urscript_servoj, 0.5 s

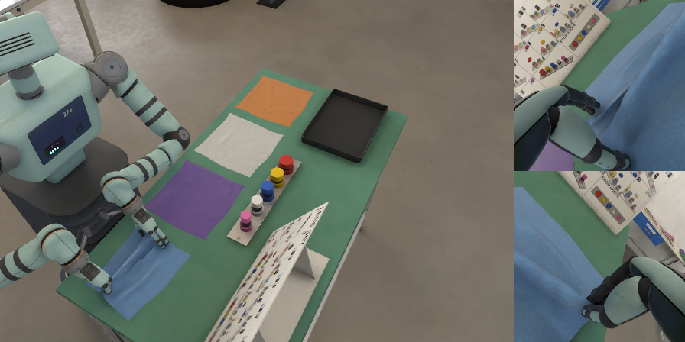R joints 13 46 -22 135 52 -106 84, 397 -236 46, 2 0 -100, 100 -6 2, 0, tips 13 26 104, 17 37 104, 4 38 106. L joints 48 16 -69 112 47 -125 124, 383 -39 15, 7 -1 -100, -100 5 -7, 73, tips 15 0 105, 17 -86 105, 4 -86 105. Torso joints 255. Base. Camera 996 -443 1103, -33 56 -76, 86 50 0
servoj([0.2189, 0.8020, -0.3917, 2.3604, 0.9005, -1.8509, 1.4622]) # right
rq_move(255) # right
set_thumb([0.013, 0.026, 0.104]) # right
set_index([0.017, 0.037, 0.104]) # right
set_middle([0.004, 0.038, 0.106]) # right
servoj([0.8376, 0.2785, -1.2063, 1.9591, 0.8187, -2.1775, 2.1693]) # left
rq_move(24) # left
set_thumb([0.015, 0.000, 0.105]) # left
set_index([0.017, -0.086, 0.105]) # left
set_middle([0.004, -0.086, 0.105]) # left
set_torso([0.255])
set_base([0.000, 0.000, 0.0000])

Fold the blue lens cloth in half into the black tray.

servoj([0.1896, 0.7983, -0.4156, 2.3241, 0.8244, -1.7658, 1.4231]) # right
set_thumb([0.013, 0.032, 0.102]) # right
set_index([0.018, 0.039, 0.104]) # right
set_middle([0.003, 0.040, 0.105]) # right
servoj([0.8451, 0.2657, -1.1540, 2.0005, 0.8863, -2.2719, 2.1844]) # left
rq_move(7) # left
set_thumb([0.013, 0.007, 0.104]) # left
set_index([0.017, -0.085, 0.106]) # left
set_middle([0.003, -0.085, 0.106]) # left
set_base([0.000, 0.000, 0.0001])
